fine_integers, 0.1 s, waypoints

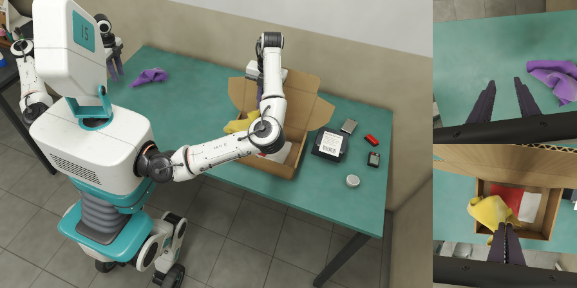R 445 -406 254, 0 0 -100, -2 -100 0, 3. L 494 296 128, 0 0 -100, 100 7 0, 39. Base. Camera -360 -579 1018, 58 25 -77, 40 -91 1
44515,-40593,25418,31408,-358,15,322,49412,29564,12787,-21375,-23021,11,3855,0,0,0

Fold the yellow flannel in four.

44699,-44292,24253,31393,11,21,0,49394,29561,12714,-21470,-22928,47,3856,29,-3,-5
